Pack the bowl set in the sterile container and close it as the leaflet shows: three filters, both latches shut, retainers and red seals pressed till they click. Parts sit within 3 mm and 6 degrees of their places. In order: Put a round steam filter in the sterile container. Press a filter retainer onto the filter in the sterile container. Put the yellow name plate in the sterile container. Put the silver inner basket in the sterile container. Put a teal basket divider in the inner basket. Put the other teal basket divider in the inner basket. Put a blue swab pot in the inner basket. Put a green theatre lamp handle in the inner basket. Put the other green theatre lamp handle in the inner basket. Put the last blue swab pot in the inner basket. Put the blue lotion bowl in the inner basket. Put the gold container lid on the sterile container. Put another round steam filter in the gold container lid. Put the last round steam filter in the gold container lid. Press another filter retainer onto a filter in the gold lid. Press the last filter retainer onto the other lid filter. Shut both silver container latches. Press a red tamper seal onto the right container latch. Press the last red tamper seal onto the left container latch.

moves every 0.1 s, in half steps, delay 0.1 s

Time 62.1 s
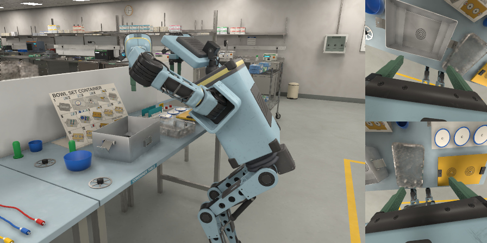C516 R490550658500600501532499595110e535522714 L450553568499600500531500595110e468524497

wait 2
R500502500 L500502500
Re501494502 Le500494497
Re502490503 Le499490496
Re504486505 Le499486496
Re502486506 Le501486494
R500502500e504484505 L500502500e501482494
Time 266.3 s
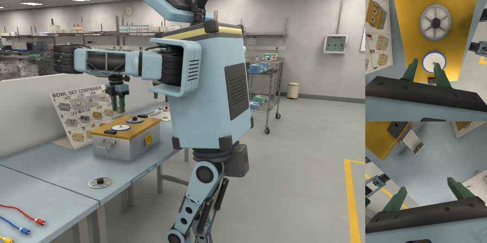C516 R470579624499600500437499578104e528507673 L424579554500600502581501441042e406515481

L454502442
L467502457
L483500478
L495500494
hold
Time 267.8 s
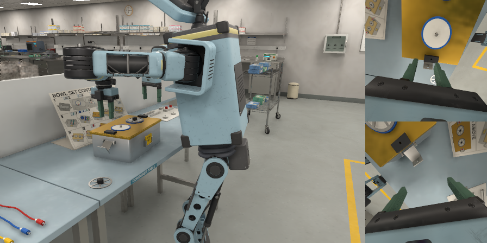C516 R455579621499600500422500562104e504507681 L419579530500600502592501461042e426516454

B505475573
B504477567
B504479560
B503483549
B502488537
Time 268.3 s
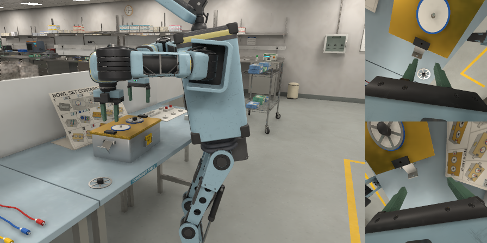C516 R439579614499600499409500541104e470507684 L427579517499600502599501485042e453516445

B501493523
hold
hold
hold
hold
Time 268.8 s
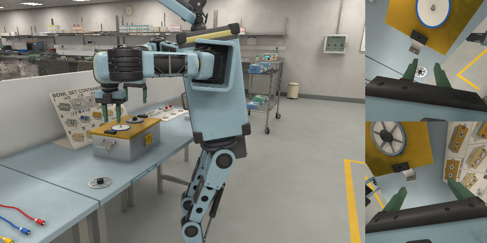C516 R436579611499600499407500536104e460507683 L429579514499600502600501490042e462516443

hold
L496506475500504500508
L492514448500508500500
L491526423500510500500
L490532409498512501500
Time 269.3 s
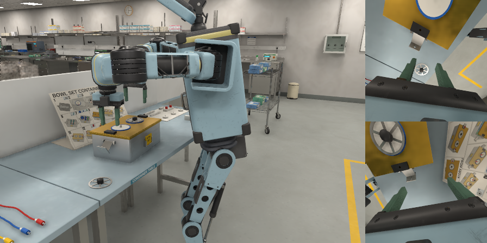C516 R436579611499600499407500536104e461507683 L428581507499600502599501486050e465517440

L488540403498514501500
L487548406499516498500e547514463
L487558416497516500500e537514473
L489570425498516501500e531520481
L492580438498514501500
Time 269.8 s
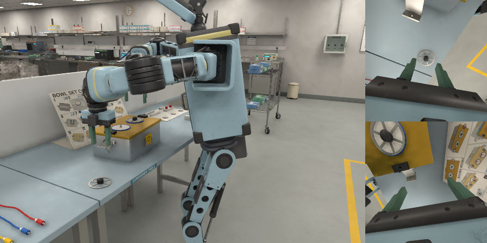C516 R436579611499600499407499536104e460507683 L425594482500600500596500473050e477521429

L494584454498512501500
L497572474498508501500
L497548490500506500500
L500528497
L500516497
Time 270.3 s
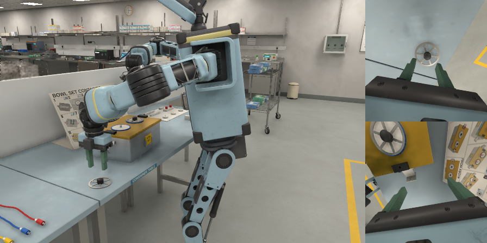C516 R436579611499600499407500536104e461507683 L423612474500600500593500464050e480528428

L500506500
hold
hold
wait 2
L504518502498500501500
L505536503
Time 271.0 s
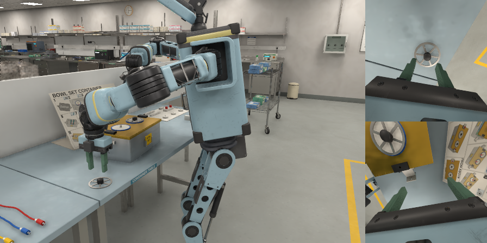C516 R436579611499600499407500536104e461507683 L423613474500600500593500464050e479529429

L505548503
L501546502
L502538499e491510507
L500526500
L500512500
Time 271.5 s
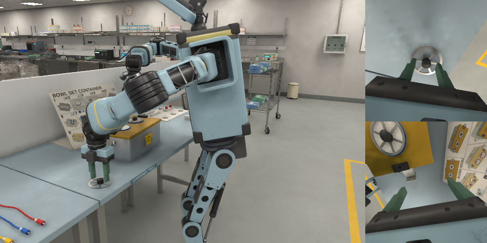C516 R436580611499600499407500536104e461507683 L424624474499600499593500464050e477533431

hold
hold
L500500500500500500460
L500500500500500500460
L500500500500500500460
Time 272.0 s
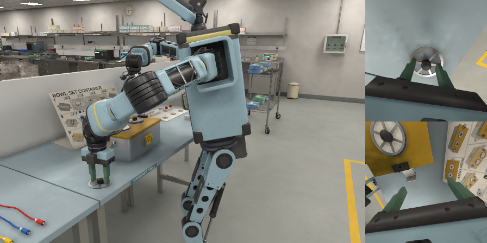C516 R436579611499600499407499536104e461507683 L424625474499600499593501464047e477533431

L500500500500500500467
hold
hold
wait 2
L500476500
L501450504
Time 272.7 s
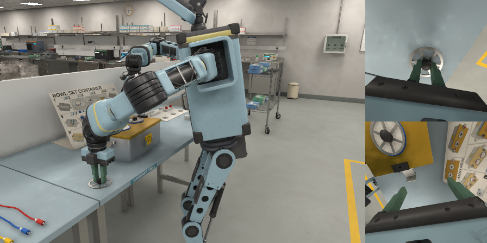C516 R436580611499600499407500536104e461507683 L424625474499600499593500464023e477533431

L500424516
L501412530
L501410547
L502418562e477468513
L504426573e466470522
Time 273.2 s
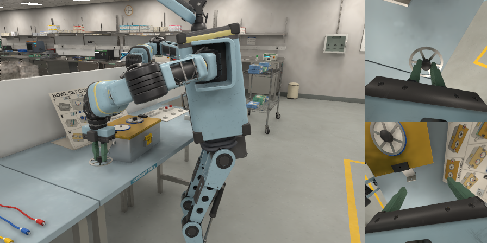C516 R436579611499600499407500536104e461507683 L425604482499600499594501465023e478527429

L503434582e458474530
L503444589e451480538
L503448592e449480545
L504456593e447482552
L502460597e444484559
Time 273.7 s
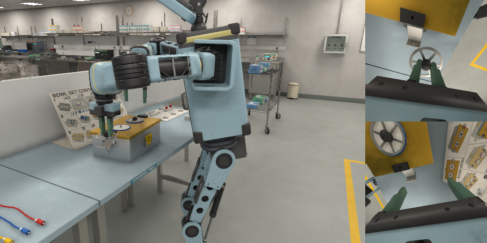C516 R436579611499600499407499536104e461507683 L426588505499600499594501465023e466520438

L504468599e443486567
L503474602
L503484602
L504494596
L503506572
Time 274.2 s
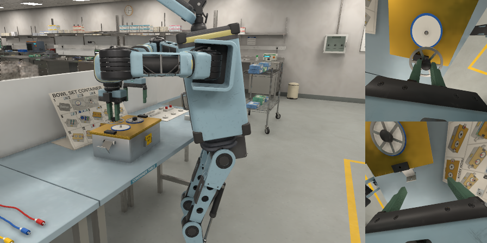C516 R436579611499600499407499536104e461507683 L427581531499600499594500465023e452517457

L502514544
L502516522
L500510510
hold
hold
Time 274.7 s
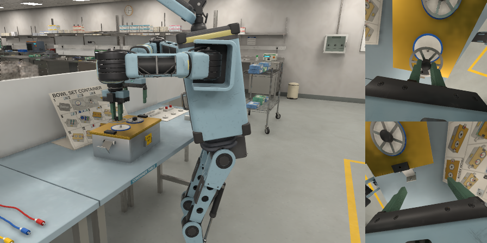C516 R436579611499600499407499536104e461507683 L427584540499600499594501465023e447519467

hold
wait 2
L507506522e492496519
L512514539
L510528533
L505536513
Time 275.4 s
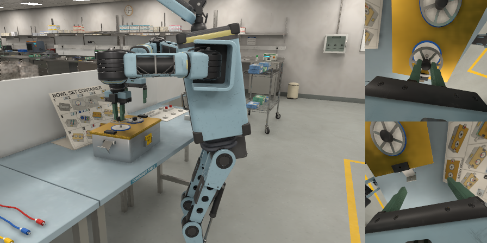C516 R436580611499600499407500536104e461507683 L428586546499600499593501465023e445519470

L502534503
L500524500
L500520500
L500520500
L500512500
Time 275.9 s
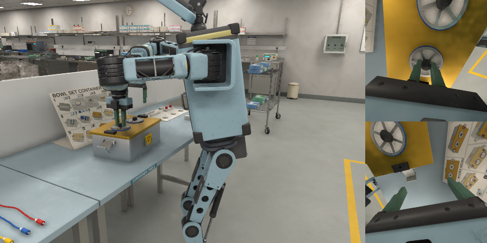C516 R436579611499600499407499536104e461507683 L429593546499600499594501465023e445524472

hold
hold
hold
L500516500
L500522500
L500528500
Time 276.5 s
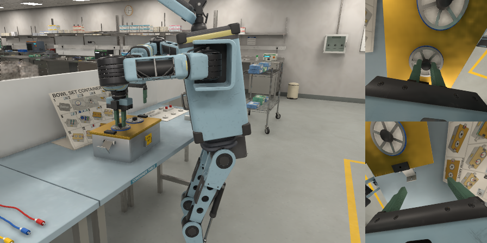C516 R436579611499600499407499536104e460507683 L429593546499600499593501465023e445524472

L500530500499500498500
L500528500
hold
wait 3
L500518500
L500510500
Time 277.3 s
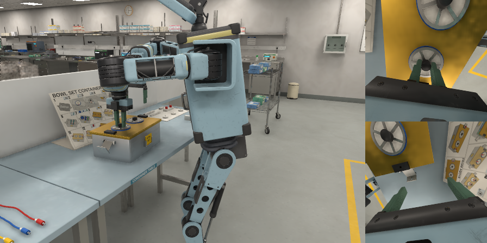C516 R436580611499600499407500536104e460507683 L429594546499600499593501464023e444525473

L500502500
L500496500
L500494500
hold
hold
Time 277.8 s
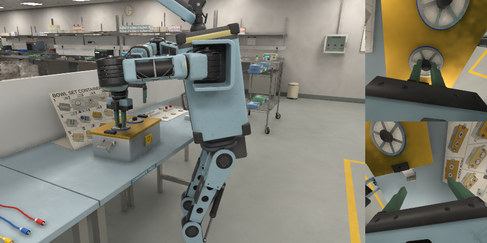C516 R436579611499600499407499536104e460507683 L429594546499600499593501464023e444525472

hold
hold
L500498500500500500519
hold
hold
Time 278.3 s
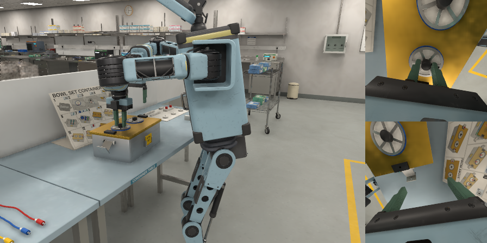C516 R436579611499600499407499536104e461507683 L429593546498600498593501464036e444524473

hold
hold
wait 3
R529508498500500500460 L500476500
R556520494500500500460 L497454492
R576538494500500500464 L485454461e513468465
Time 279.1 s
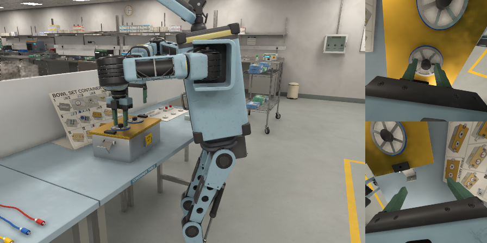C516 R438580611499600499407500536094e461507683 L429591546499600498593500464042e444523472

R579554494 L473472427e525476437
R556556494 L463490404502500499500e535490424
R528548496 L461506398502500499516e538502425
R510530500 L461522398e538510432
R504516502 L464534406e535516444
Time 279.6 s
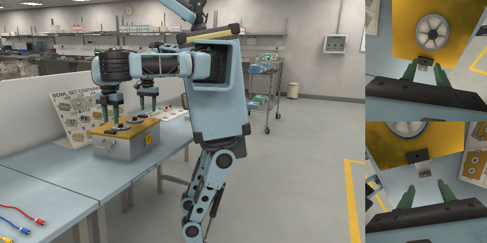C516 R453592610499600499407499536058e460514683 L422585527499600500593501464049e451519457

R500504500 L474534431
L485534458
R500502500 L492526481
L495514494
hold
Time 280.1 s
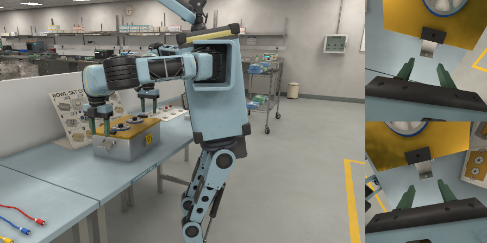C516 R454594610499600499407500536058e460515683 L416593511499600499593500464058e457523448

hold
hold
L500500500
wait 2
R500516500 L502516499
R502534499 L502534499
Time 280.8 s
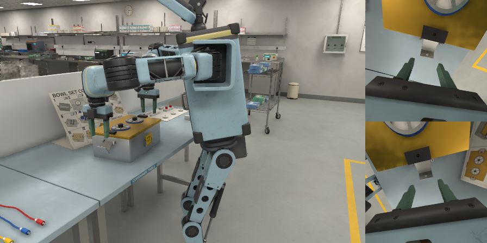C516 R454594610499600499407500536058e460515683 L415594511499600499593501464058e457523448

R502544499 L500544500502500499500
R500542500 L500542500
R500538500 L500540500
R500532500e495512494 L501534502
R500518500 L500518500
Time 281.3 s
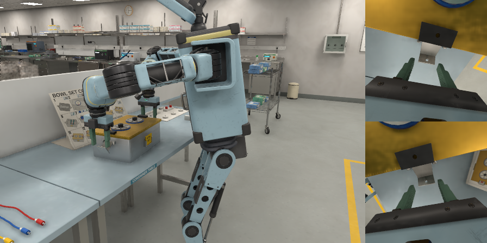C516 R454605610500600499407500536058e458521681 L415605511500600500593500464058e457528449

hold
hold
R500500500499500498497 L500500500500500500497
hold
R500500500500500500497 L500500500500500500497
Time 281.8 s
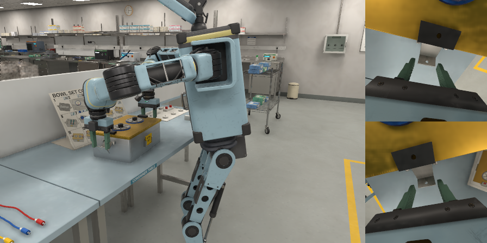C516 R454607610500600499407500536055e458522681 L415606511500600500593500464055e457529450

hold
R500500500500500500497 L500500500500500500497
R500500500
R500500500500502500497 L500500500500500500497
hold
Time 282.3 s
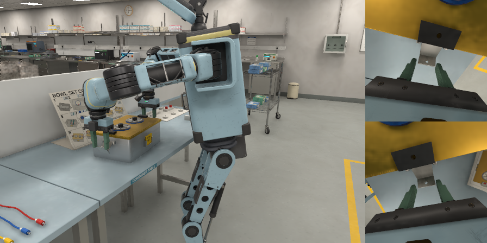C516 R454607610500600499407500536047e458522681 L415606511500600500593500464046e457529450

R500500500500500500497 L500500500500500500497
hold
R502500499500500500497 L498500501501500502497
hold
R503500498500500500497
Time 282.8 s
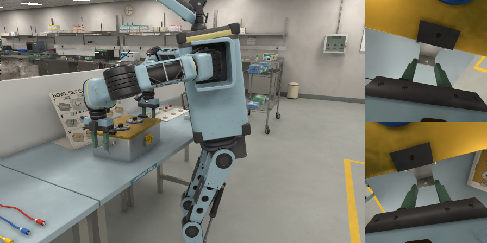C516 R454607610499600499407500536044e458522681 L416606511499600500593501464044e457529449

hold
hold
R502478496 L500478503
R499458493 L501458507
R496446482 L504446518e494468502
R492450473 L508450527
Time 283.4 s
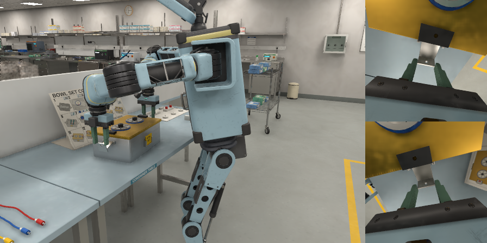C516 R453601609499600500407500537044e458519681 L416601511499600500593501464044e457528449

R489458463499498498500 L512456539
R484466454 L517464548
R482478445e463482450 L519478554
R481492444 L520492555
R482504448 L519506554
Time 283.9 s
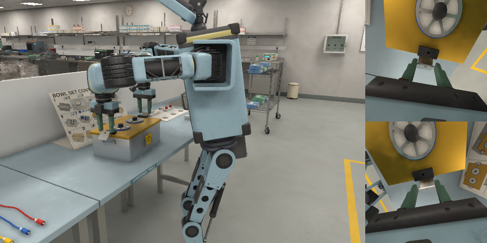C516 R449592598500600500407500536044e452513673 L420591522499600499593501465044e454522453

R485512455 L516512543
R492510473 L510510525
L503506510
R502502499
hold
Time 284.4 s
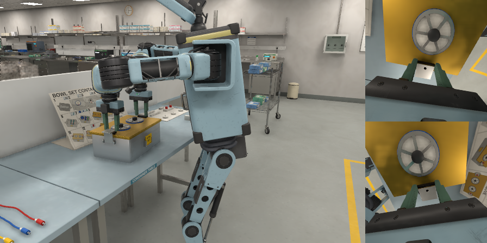C516 R447593591500600499407500536044e446514664 L423593530499600500593501464044e450524459

R503502500500500500512 L499500498500500500512
hold
hold
L500500500
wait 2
R498478501500502500500 L500480500
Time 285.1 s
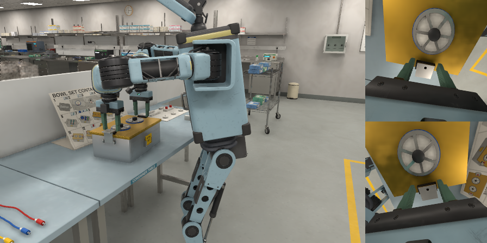C516 R447593591500600499407500536056e446514664 L423593530499600500593501464056e450524459

R498458504500506500500 L502460496
R496456521500518500500 L506452475
R495468542500530500500 L515460450e528472455
R489476570500536500500 L520476426
R486482592500536500482e568492584 L525494412
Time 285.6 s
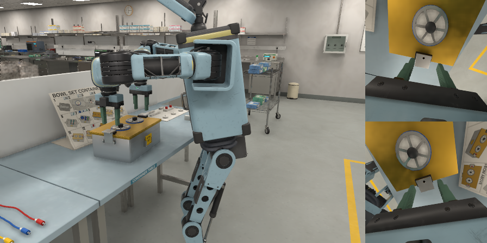C516 R446585595499600499412500547056e450510670 L424584524499600500593501465056e454519453

R485490608502536499500e580498590 L527510405
R488494611502534499500e589506588 L527512408
R489498613502532499500e594516581 L526516406
R489500613500530500500e597518569 L524514407
R490504614500530500500 L524514407
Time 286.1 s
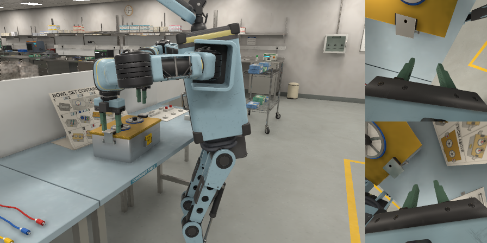C516 R442582623500600499431501573038e472511693 L431585500499600500593501464056e471519434

R495504613502528499500 L523512413
R499506615503528500500 L519508430
R502508613503528500500 L515504450
R505512613500528500500 L507502474
R508512613500526500500
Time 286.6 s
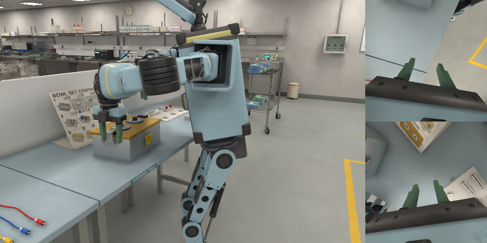C516 R441584653499600499453500588038e498518705 L437588480499600501593501464056e488521423

R514512611502526499500
R518514610503528500500
R522514610503528500500
R525516610500528500500e560520502
R529518609500528500500e554522498 Le498494501
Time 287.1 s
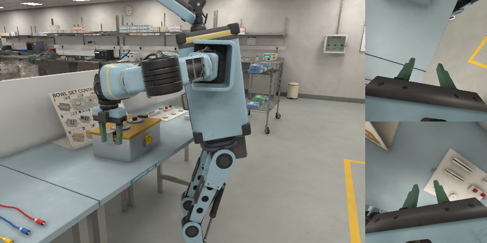C516 R445587684499600499477500597038e518523708 L437588478500600500593500464056e489521423

R533520607502528499500e548518496
R534518605503528500500e545512495
R539526604502528499500e532512495
R539524602501528502500
R540530600500530500500
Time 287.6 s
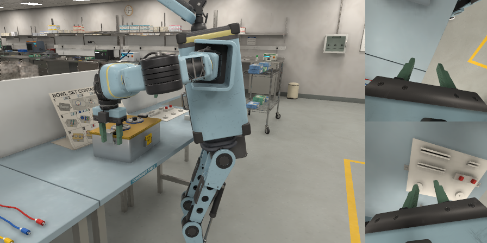C516 R454592712499600500503501600038e530528707 L437588478499600500593501464056e489520423

R542532599500532500500
R542536596502534499500e506508498
R541542588503536500500
R534546573503534500500
R521540547503528500500
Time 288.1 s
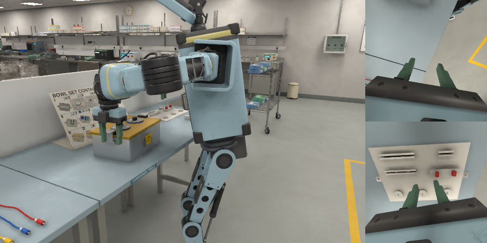C516 R465602738499600500533501594038e533529707 L437588479500600500593500464056e489520423

R507530522501520502500
R501518507500512500500
R500510503500506500500
hold
hold
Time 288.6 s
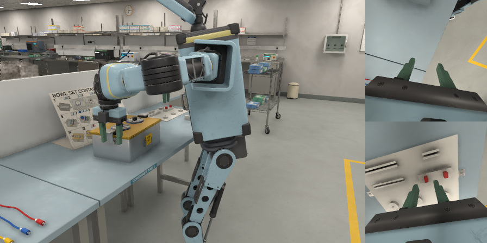C516 R468609745499600500548500588038e530529707 L437588478500600500593500464056e489520423

hold
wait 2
R500516500
R500532500500498500500
R500542500e475490504
R500542500e472484504
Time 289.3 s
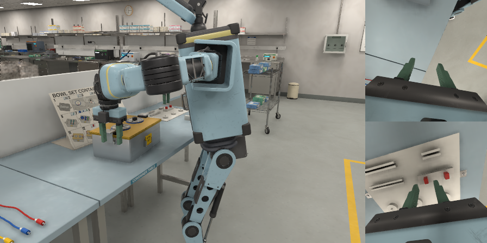C516 R468613745499600500548500588038e529529707 L437588478500600500593500464056e489520423

R500534500e477488503
R500522500e484494502
R500510500
hold
hold
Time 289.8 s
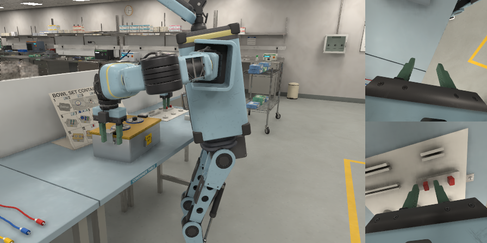C516 R468620745499600500548500588038e524526708 L437588478500600500593500464056e489520423

R500500500500500500462
hold
hold
hold
hold
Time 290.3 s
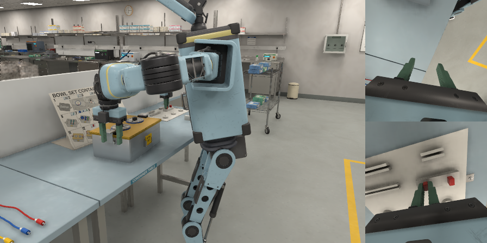C516 R468620745499600500548500588011e524526708 L437588479500600500593500464056e489520423

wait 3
R499478498
R499454496e526492497
R494434482e533486497
R486426465502498499500e533492497
R474430444
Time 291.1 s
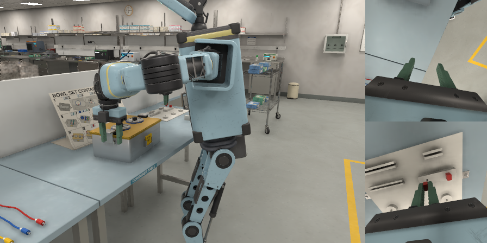C516 R467612744499600500548501588011e528525708 L437588479499600500593501464056e489520423

R462434426500496500500
R461448414
R461456408
R459462405498498501500
R460466404e484502502
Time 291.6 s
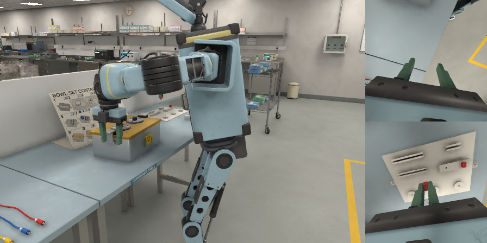C516 R458596724499600501546499589011e532524707 L437588479500600500593500464056e489520423

R464470402499498498500e472502504
R464472402499498498500e465498504
R465476400498496501500e462494504
R470478399e456496502
R473478397
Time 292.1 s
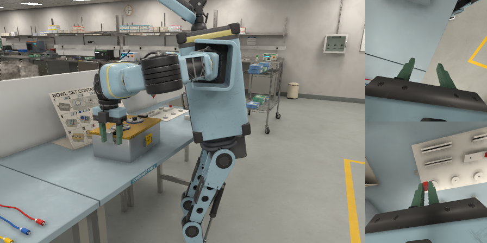C516 R449587697499600501544500590011e525523708 L437588478500600500593500464056e489520423

R477480396499498498500
R480482396
R483484394500498500500
R487486393498498501500
R492486392497496500500
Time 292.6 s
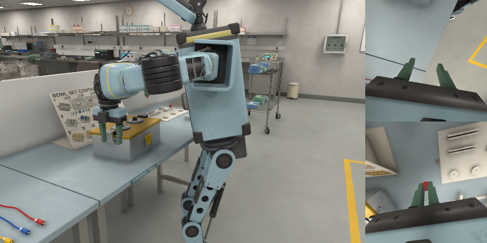C516 R443582669499600501542500591011e509521708 L437588479500600500593500464056e489520423

R496488391
R497490393500498500500e416484477
R502490392500498500500e413480469
R505490392e409482462
R509494391498498501500e410486453
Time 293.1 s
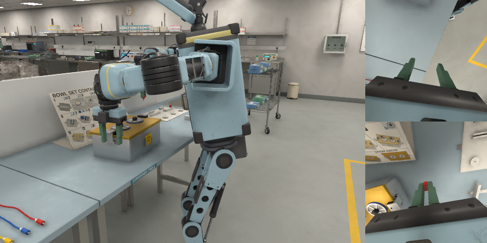C516 R442579640499600500540500592011e488517702 L437588479500600500593500464056e489520423

R509498391e407488446
R512496392497496500500e408486435
R515502392499496498500
R514502395
R515508399498498501500
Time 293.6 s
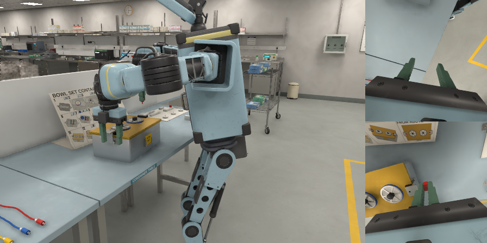C516 R445578611500600500538500593011e463514686 L437588479500600500593500464056e489520423

R514514423497496500500
R509516453
R504512476
R501508489
hold
